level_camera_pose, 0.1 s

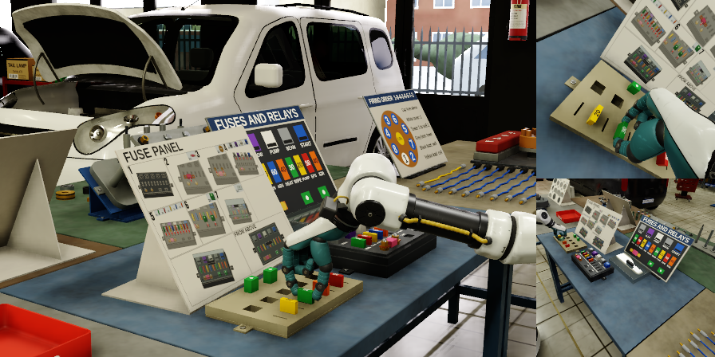R 66 414 1164, 0 100 0, -83 0 56, 13, tips 15 27 124, 15 66 125, 6 44 73, -10 40 65, -21 39 59. Base. Camera 457, 0 19 98, 100 -1 0
R517604541500600500417500556013t500500500i500500500m500500500r500500500l500500500 B500500500

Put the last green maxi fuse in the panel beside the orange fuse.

R517596541500600500417500556000t502517495i503484495m500500497r500500497l501500498
